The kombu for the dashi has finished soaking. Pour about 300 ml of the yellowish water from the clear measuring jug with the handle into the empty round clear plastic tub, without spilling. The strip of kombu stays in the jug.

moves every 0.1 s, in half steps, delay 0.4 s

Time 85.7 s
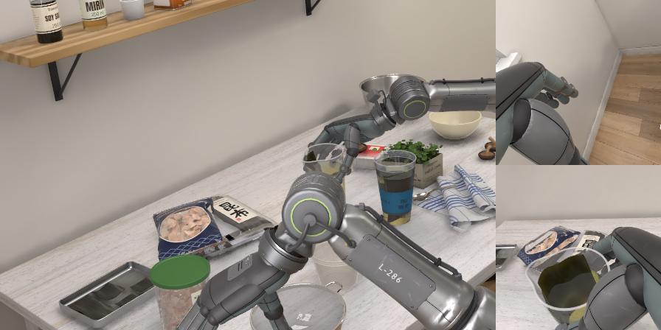C523 R524691669452575455431499572076t518508648i525602649m504604649r485600645l467599630e653659687 L481671481500600500600500499114t518513647i525376648m505376649r485375645l467377622e576663462

R516500420500468500500
R514502438500478500500
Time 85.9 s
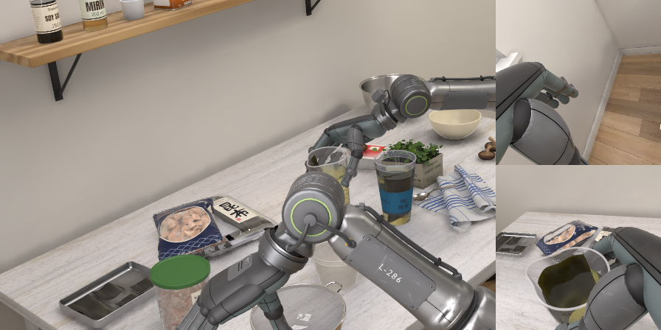C523 R525690661459576449421499562076t518508648i525602649m504604649r485600645l467599630e653659687 L481671481500600500600500499114t518513647i525376648m505376649r485375645l467377622e576663462

R510500457500484500500
R507496474
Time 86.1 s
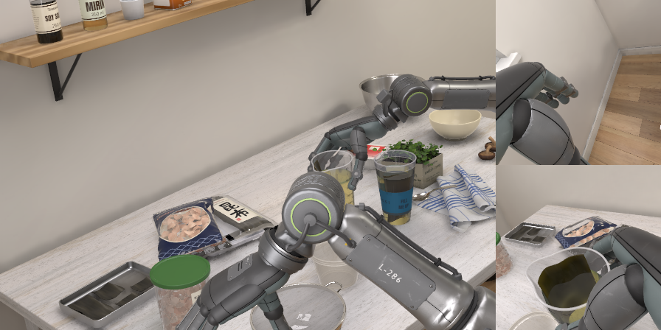C523 R527690654466576445414500552076t518508648i525602649m504604649r485600645l467599630e652661685 L481671481500600500600500499114t518513647i525376648m505376649r485375645l467377622e576663462

hold
hold
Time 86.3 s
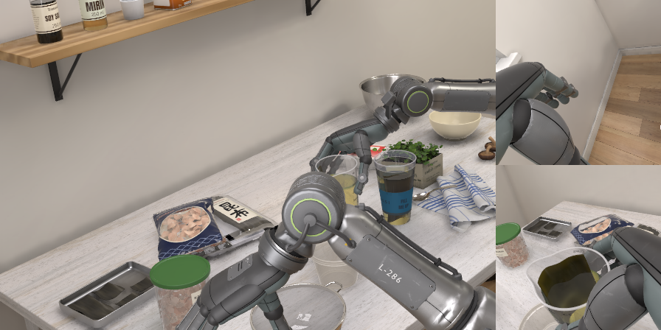C523 R529690647471576442410500544076t518508648i525602649m504604649r485600645l467599630e652663683 L481671481500600500600500499114t518513647i525376648m505376649r485375645l467377622e576663462

hold
hold
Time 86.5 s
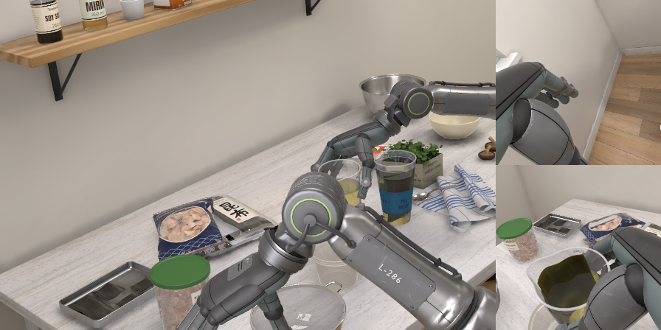C523 R529691644474577441409500541076t518508648i525602649m504604649r485600645l467599630e652664682 L481671481500600500600500499114t518513647i525376648m505376649r485375645l467377622e576663462

hold
R499492491507500496500
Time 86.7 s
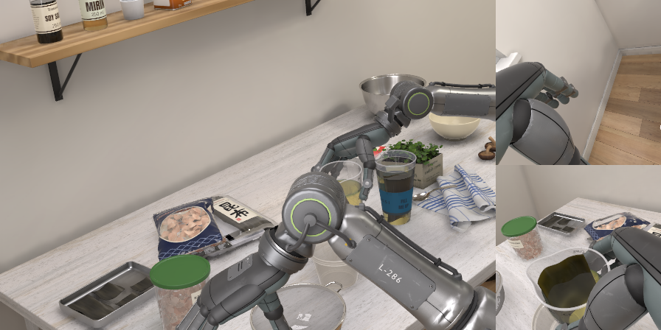C523 R530691643474576441408500540076t518508648i525602649m504604649r485600645l467599630e652664681 L481671481500600500600500499114t518513647i525376648m505376649r485375645l467377622e576663462

R495488484516500492500
R491482475526500488500
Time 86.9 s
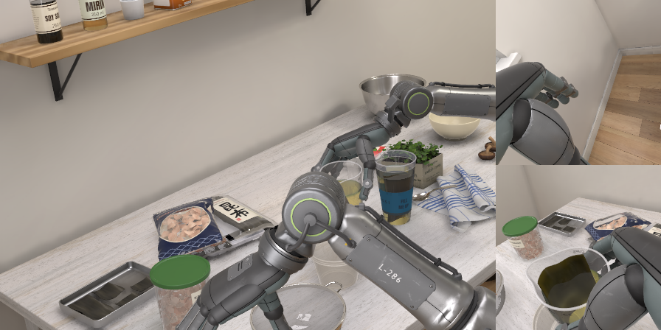C523 R530691643474576441408500540076t518508648i525602649m504604649r485600645l467599630e651664681 L481671482500600500600500499114t518513647i525376648m505376649r485375645l467377622e576663462

R488480472532502486500
R488480472532502486500
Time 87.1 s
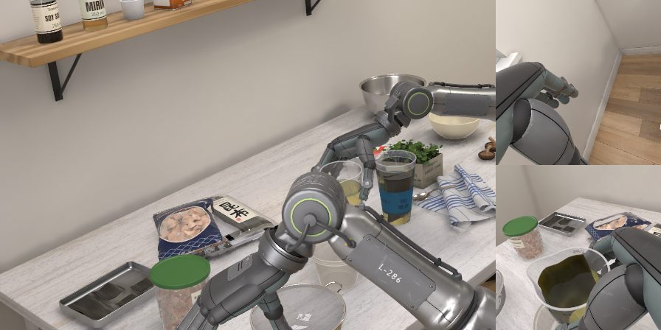C523 R530691643474577441408500540076t518508648i525602649m504604649r485600645l467599630e651664681 L481671482500600500600500499114t518513647i525376648m505376649r485375645l467377622e576663462

R490484473530500487500
R496488483524500489500
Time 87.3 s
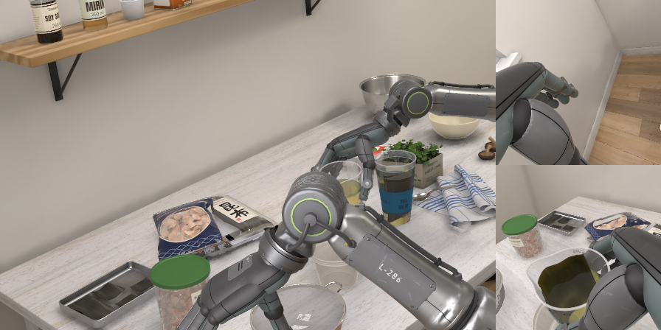C523 R529690642476580444408500540076t518508648i525602649m504604649r485600645l467599630e648666679 L481671482500600500600500499114t518513647i525376648m505376649r485375645l467377622e576663462

R503492498521500491500 L503498498
R512494518516500492500
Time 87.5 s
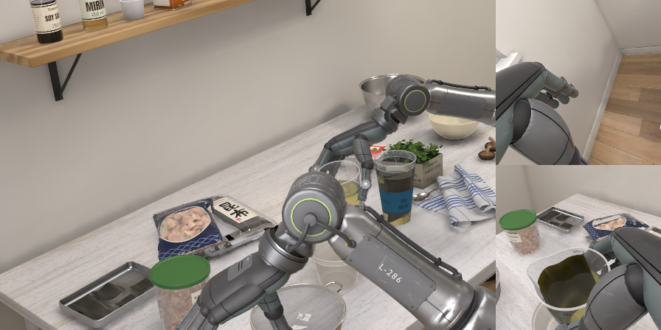C523 R528689640479585452408500540076t518508648i525602649m505604649r485600645l467599630e643669675 L481671481500600500600500499114t518513647i525376648m505376649r485375645l467377622e576663462

R519496536514500493500
R525500548514498493500
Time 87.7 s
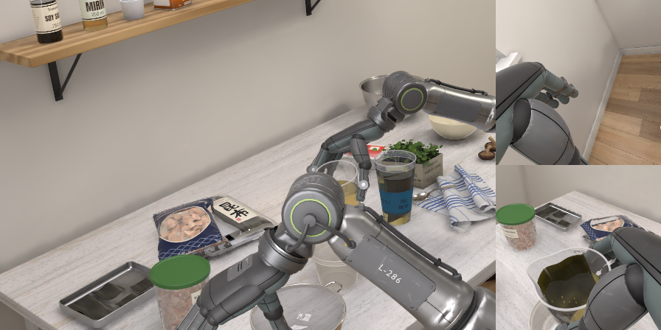C523 R527689639482589459408500540076t518508648i525602649m505604650r485600645l467599630e639672671 L481671481500600500600500499114t518513647i525376648m505376649r485375645l467377622e576663462

R528508556514498493500
R528526553514500493500
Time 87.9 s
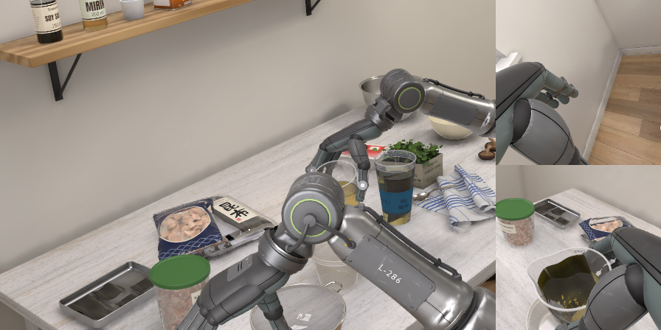C523 R527689639484592463409500541076t518508648i525602649m505604650r485600645l467599630e638672670 L481671481500600500600500499114t518513647i525376648m505376649r485375645l467377622e576663462

R525544548514500496500
R520552537514500496500
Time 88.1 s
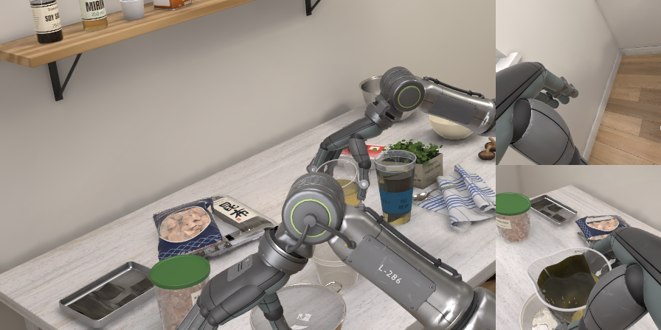C523 R529689642486593467409500540076t518508648i525602649m505604650r485600645l467599630e638670673 L481671481500600500600500499114t518513647i525376648m505376649r485375645l467377622e576663462

R514550524516500495500
R509538513519500492500
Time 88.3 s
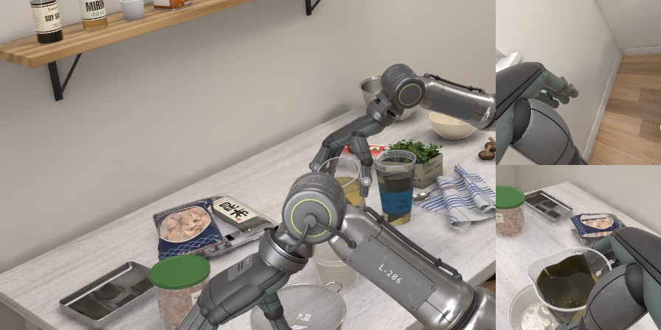C523 R531690647488595470408501540076t518508648i525602649m505604650r485600645l467599630e641668676 L481671481500600500600500499114t518513647i525376648m505376649r485375645l467377622e576663462

R504526502522500490500
R502514496530500487500
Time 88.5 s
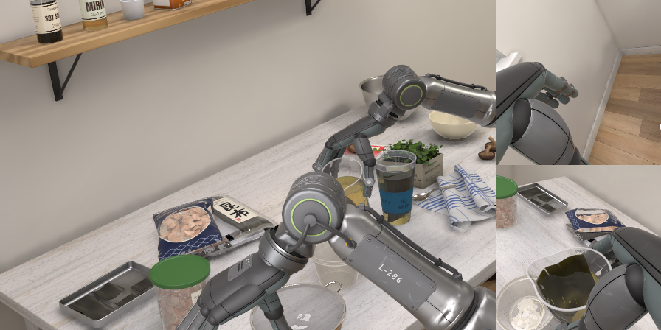C523 R533694651489596474408501540076t518508648i525602649m505604650r485600645l467599630e643668676 L481671481500600500600500499114t518513647i525376648m505376649r485375645l467377622e576663462

R500508493533500485500
R502504492535500484500
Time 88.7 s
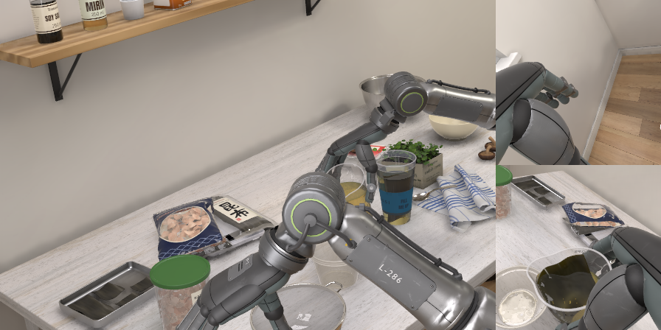C523 R534699653491597478408500540076t518508648i525602649m505604650r485600645l467599630e644670674 L481671481500600500600500499114t518513647i525376648m505376649r485375645l467377622e576663462

R501502490535500484500
R499502491532500486500
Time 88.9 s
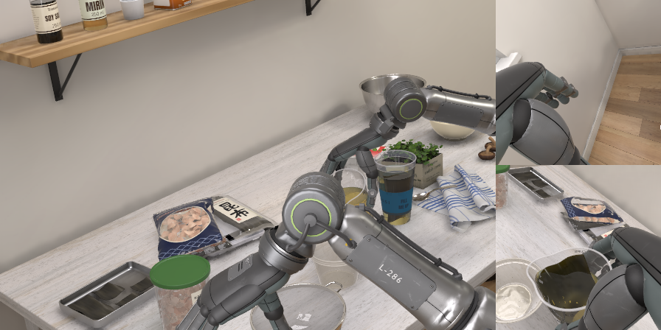C523 R534701654493598483408500540076t518508648i525602649m505604650r485600645l467599630e642673669 L481671481500600500600500499114t518513647i525376648m505376649r485375645l467377622e576663462

R500502493527500490500
R500500493521500491500
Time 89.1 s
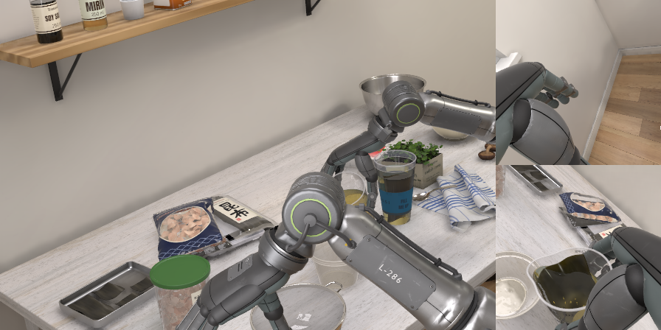C523 R534703654497600493408500540076t518508648i526602649m505604650r485600645l467599630e640676664 L481671481500600500600500499114t518513647i525376648m505376649r485375645l467377622e576663462

R501498494516500492500
R501494494514500493500
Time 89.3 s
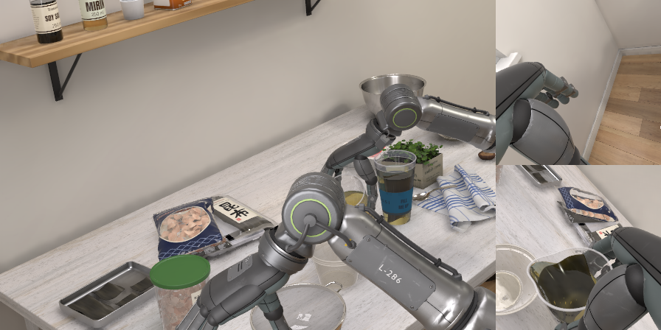C523 R534703654501600502408500540076t519508648i526602649m505604650r485599645l467599630e637679657 L481671481500600500600500499114t518513647i525376648m505376649r485375645l467377622e576663462

R501494494514500493500m500488498r500496499
R498492494514500496500
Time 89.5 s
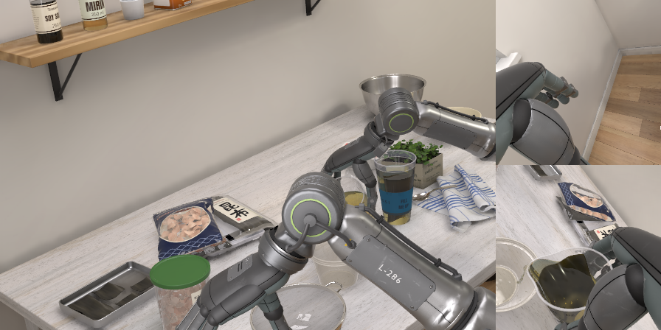C523 R534704654504600509408500540076t519508648i526602649m505604650r485599645l467599630e635681653 L481671481500600500600500499114t518513647i525376648m505376649r485375645l467377622e576663462

R500494493514500496500
R501494494513500494500
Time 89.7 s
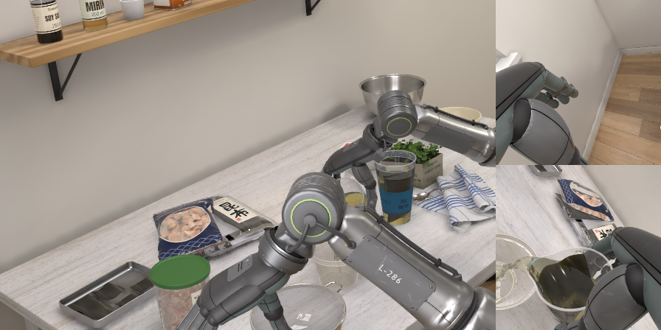C523 R534704654506599513408500540076t519508648i526602649m505604650r485599645l467599630e634682650 L481671481500600500600500499114t518513647i525376648m505376649r485375645l467377622e576663462

R501494494511500495500r501496500
R499494496511500495500
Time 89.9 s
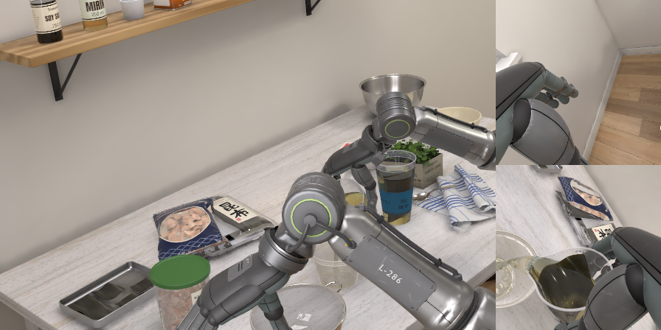C523 R534704653508598516408500540076t519508648i526602649m505604650r485599644l467599630e632683647 L481671481500600500600500499114t518513647i525376648m505376649r485375645l467377622e576663462

R499494496511500495500
R500492493511500495500
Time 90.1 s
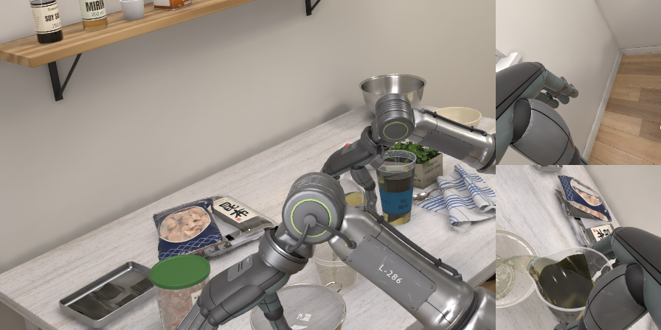C523 R534704653509598520408500540076t519508648i526602649m505604650r485598644l467599630e632683644 L481671481500600500600500499114t518513647i525376648m505376649r485375645l467377622e576663462

R501492494511500495500
R501490494509500496500
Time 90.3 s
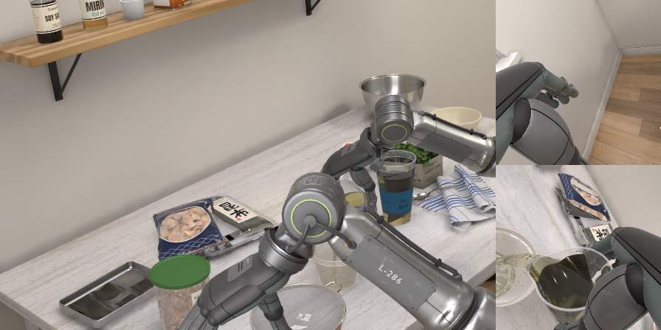C523 R534704653510597522408500540076t519508648i526602649m505604650r485598644l467599630e631684642 L481671481500600500600500499114t518513647i525376648m505376649r485375645l467377622e576663462

R501492494509500496500
R499490496509500496500
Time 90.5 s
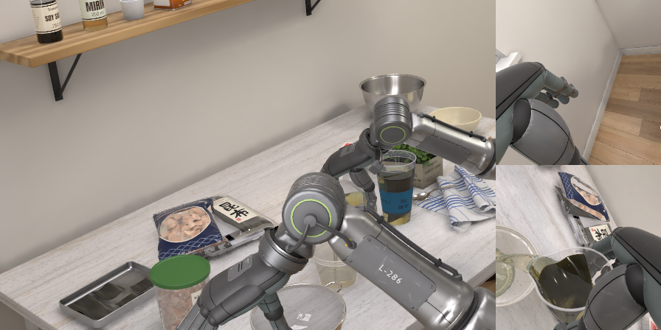C523 R534704653511596525408500540076t520508648i526602649m505604650r485598645l467599630e630684640 L481671481500600500600500499114t518513647i525376648m505376649r485375645l467377622e576663462

R499490496509500496500
R499490496509500496500
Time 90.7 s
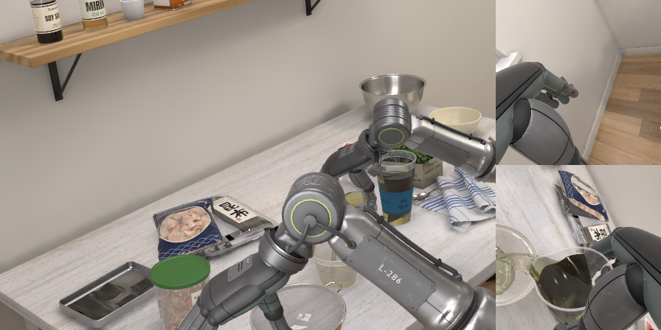C523 R534703653513595528408500540076t520508648i526602649m505603650r485598645l467599630e629685638 L481671481500600500600500499114t518513647i525376648m505376649r485375645l467377622e576663462

R501492494509500496500
R501492494508500497500
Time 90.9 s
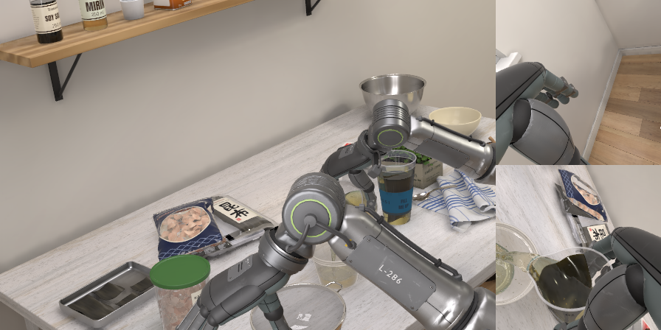C523 R534703652513594530408500540076t520508648i526602649m505603650r485598645l467599630e628685636 L481671481500600500600500499114t518513647i525376648m505376649r485375645l467377622e576663462

R501492497508500497500
R499492496508500497500
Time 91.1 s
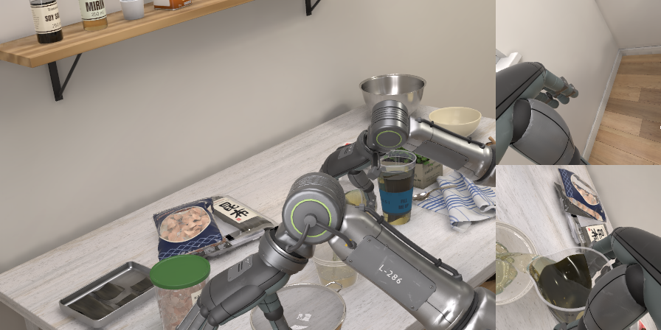C523 R533702652514594532408500540076t520508648i526602649m505603650r485598645l467599630e627685634 L481671481500600500600500499114t518513647i525376648m505376649r485375645l467377622e576663462

hold
hold
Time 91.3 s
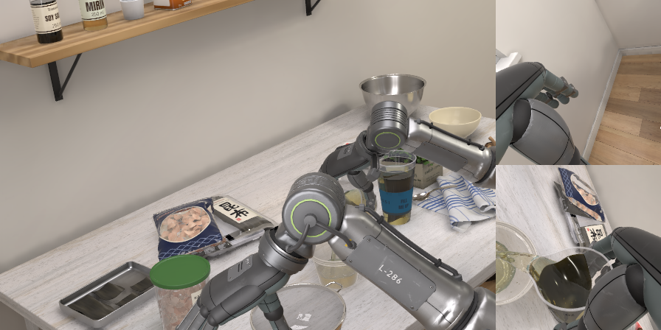C523 R533702652515593534408500540076t520508648i526602649m505603650r485598645l467599630e627686633 L481671481500600500600500499114t518513647i525376648m505376649r485375645l467377622e576663462

R502494499
R502494499502500499500
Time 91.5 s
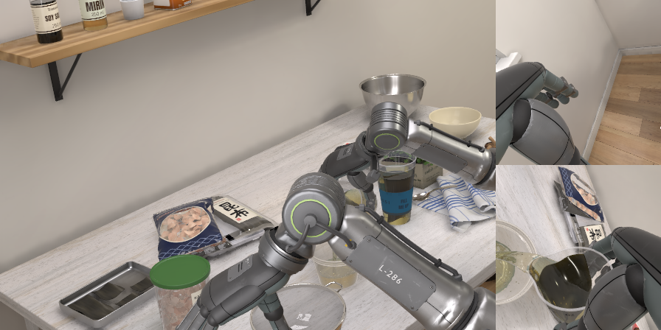C523 R533702652516592536409500540076t520508648i526602649m505603650r485598645l467599630e626686631 L481671481500600500600500499114t518513647i525376648m505376649r485375645l467377622e576663462

hold
hold
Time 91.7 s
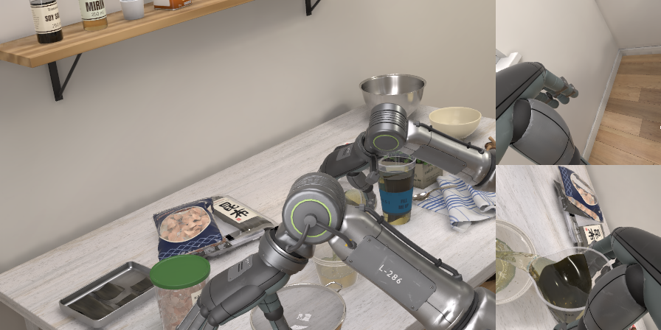C523 R533702652516591537408500540076t520508648i526602649m505603650r485598645l467599630e626686630 L481671481500600500600500499114t518513647i525376648m505376649r485375645l467377622e576663462

hold
hold
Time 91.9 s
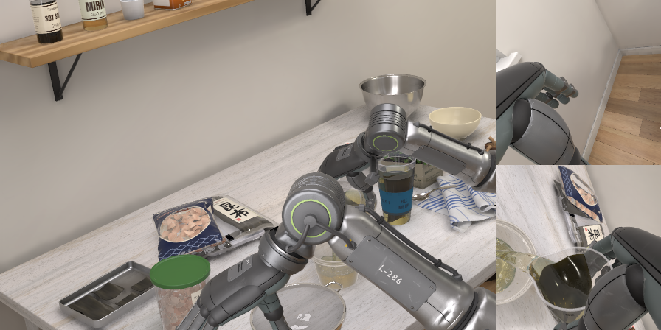C523 R533701652517591538408500540076t520508648i526602649m505603650r485598645l467599630e626686630 L481671481500600500600500499114t518513647i525376648m505376649r485375645l467377622e576663462

hold
R503496498504500499500
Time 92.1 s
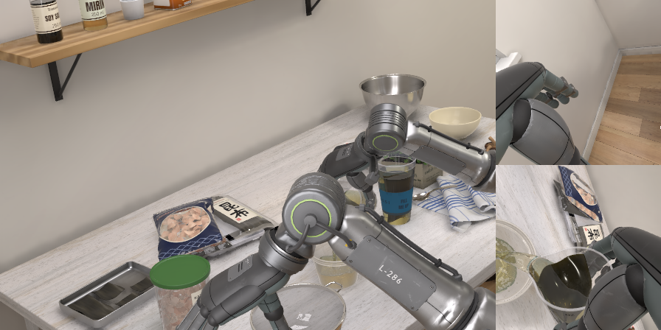C523 R533701652517591538408500540076t520508648i526602649m505603650r485598645l467599630e626686630 L481671481500600500600500499114t518513647i525376648m505376649r485375645l467377622e576663462

R503494498
R503496501500496500500
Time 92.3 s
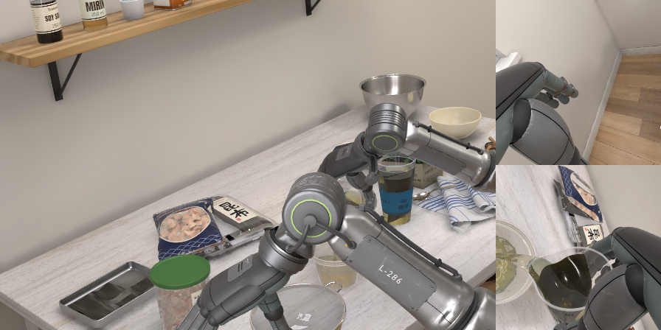C523 R533701652517591538408500540076t520508648i526602649m505603650r485598645l467599630e626686630 L481671481500600500600500499114t518513647i525376648m505376649r485375645l467377622e576663462

R502496503495492503500
R504500509484494508500
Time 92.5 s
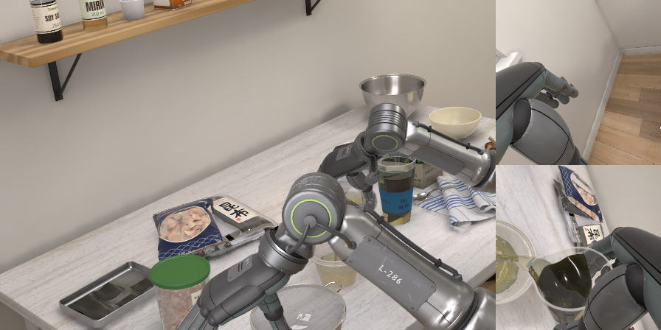C523 R533701652517591538408500540076t520508648i526602649m505603650r485598645l467599630e626686630 L481671481500600500600500499114t518513647i525376648m505376649r485375645l467377622e576663462

R506500513473496513500
R508498516465498516500
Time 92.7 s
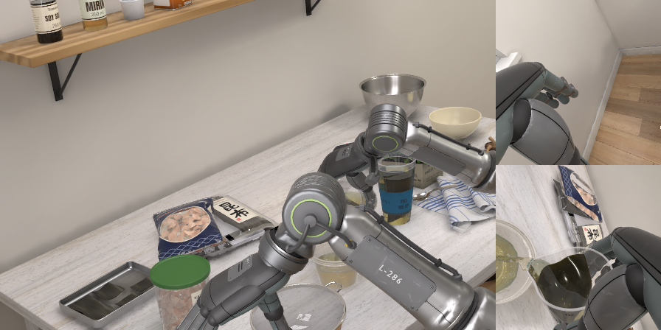C523 R533701652517590539408500540076t520508648i526602649m505603650r485598645l467599630e626686629 L481671481500600500600500499114t518513647i525376648m505376649r485375645l467377622e576663462

R510492515461500517500
R509486513459500518500
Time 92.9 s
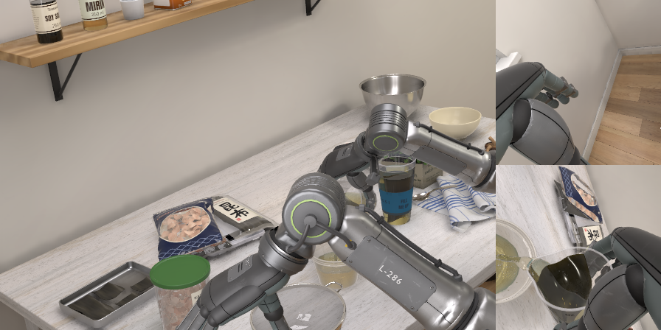C523 R533701652515591538408500538076t520508648i526602649m505603650r485598645l467599630e627686632 L481671481500600500600500499114t518513647i525376648m505376649r485375645l467377622e576663462

R509484513460502519500
R508482516467508519500
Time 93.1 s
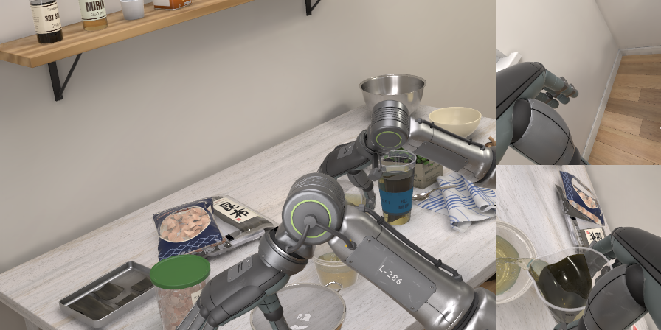C523 R533702653512594531407499537076t520508648i526602649m505603650r485598645l467599630e629684640 L481671481500600500600500499114t518513647i525376648m505376649r485375645l467377622e576663462

R507482522473518520500
R506482527480526520500
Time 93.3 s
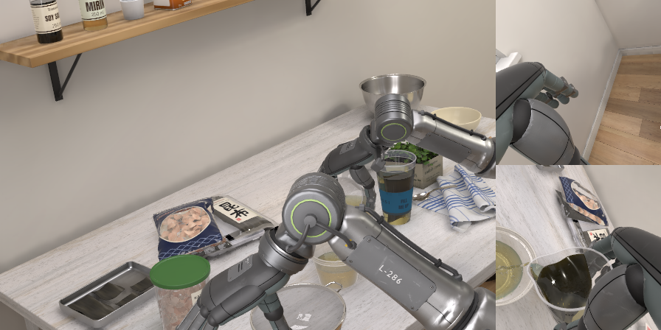C523 R533702654507598521407499537076t520508648i526602649m505603650r485598645l467599630e632682649 L481671481500600500600500499114t518513647i525376648m505376649r485375645l467377622e576663462

R505484533487534520500
R504486536492536520500
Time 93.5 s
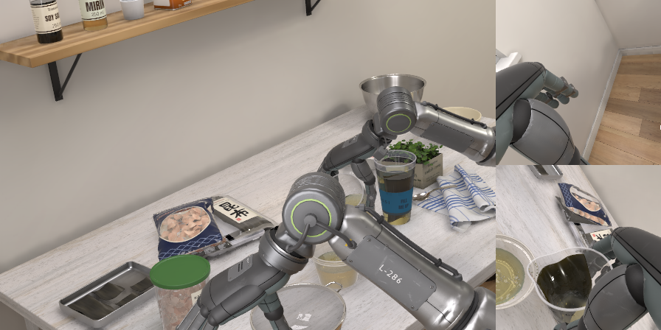C523 R534701654502599510407498538076t520508648i526602649m505603650r485598645l467599630e636679657 L481671481500600500600500499114t518513647i525376648m505376649r485375645l467377622e576663462

R501488538493538522500
R501488538493538522500
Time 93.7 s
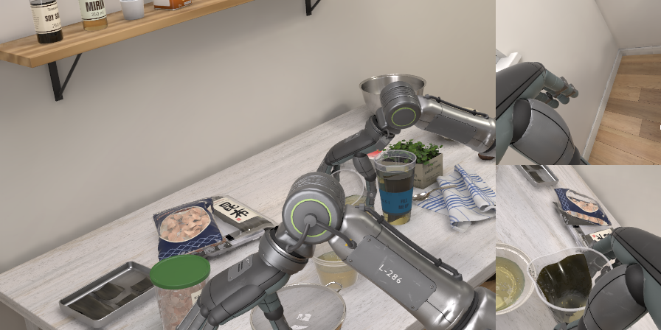C523 R534700656498600502410497542076t520508648i526602649m505603650r485598645l467599630e638677662 L481671481500600500600500499114t518513647i525376648m505376649r485375645l467377622e576663462

R499488539493540522500
R500488540493540519500
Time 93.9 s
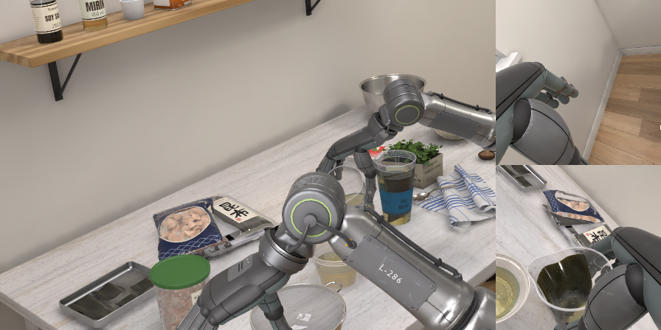C523 R534699658492600499414494551076t520508648i526602649m505603650r485598645l467599630e641676664 L481671481500600500600500499114t518513647i525376648m505376649r485375645l467377622e576663462

R499490542493540519500
R499490542493538519500
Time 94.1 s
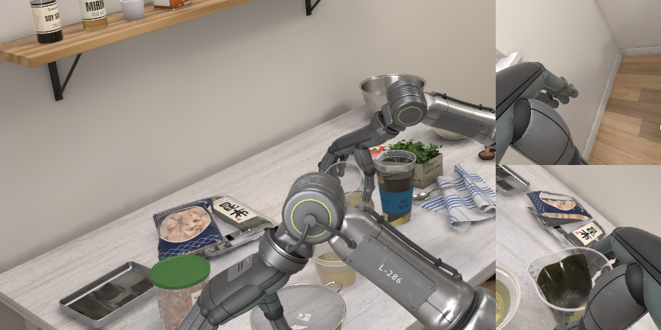C523 R533698661486599498420490560076t520508648i526602649m505603650r485598645l467599630e643676665 L481671481500600500600500499114t518513647i525376648m505376649r485375645l467377622e576663462

R497490543494538521500
R495490544494538521500
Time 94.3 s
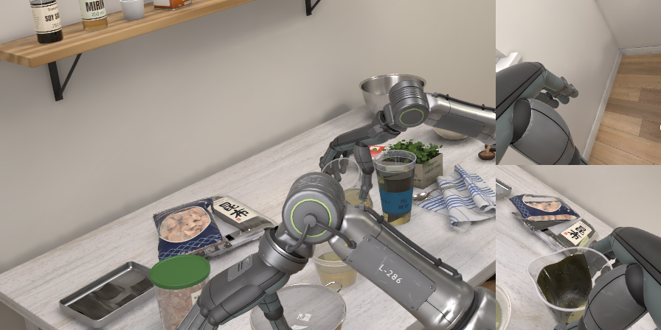C523 R533697665480598497428487568076t520508648i526602649m505603650r485598645l467599630e644675665 L481671481500600500600500499114t518513647i525376648m505376649r485375645l467377622e576663462

R494492545494540521500
R492492546494540521500
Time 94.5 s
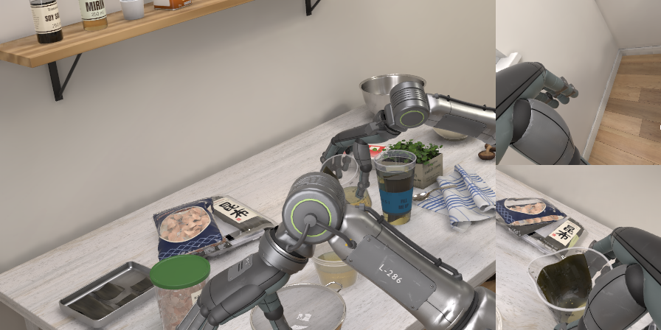C523 R532697668475597497437486576076t520508648i526602649m505603650r485598644l467599630e644675666 L481671481500600500600500499114t518513647i525376648m505376649r485375645l467377622e576663462

R490494547493538519500
R490494550493538519500
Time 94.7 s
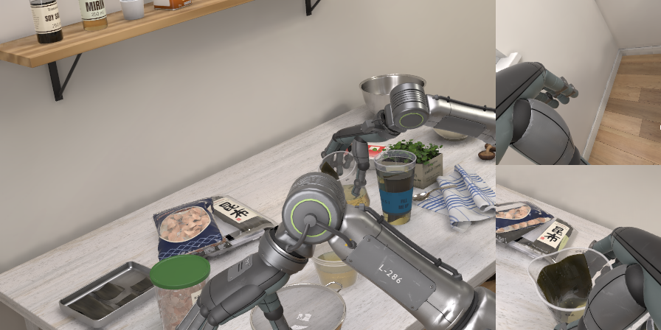C523 R532696672469595498446484583076t520508648i526601649m505603650r485598644l467599630e645675666 L481671481500600500600500499114t518513647i525376648m505376649r485375645l467377622e576663462

R488494551494538521500
R487496552494540521500
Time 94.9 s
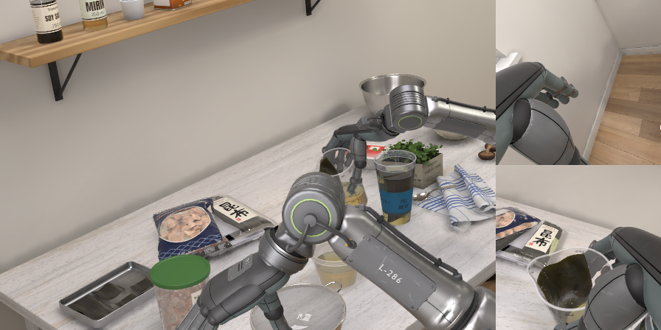C523 R531696675464593500456483588076t520508648i526601649m505603650r485598644l467599630e644675666 L481671481500600500600500499114t518513647i525376648m505376649r485375645l467377622e576663462

R486496555494540521500
R484496559493540519500
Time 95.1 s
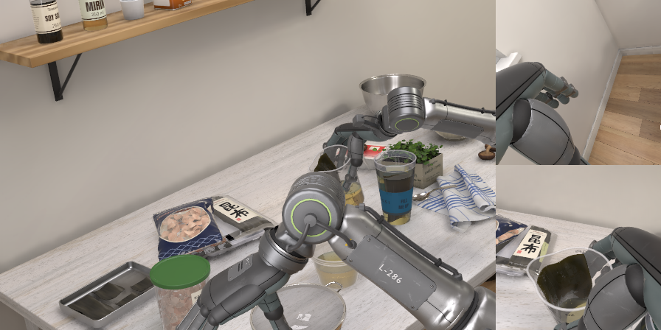C523 R529696679459591502467483593076t520508648i526601649m505603650r485598644l467599630e643674667 L481671481500600500600500499114t518513647i525376648m505376649r485375645l467377622e576663462

R480496561493538519500
R478496568494538521500
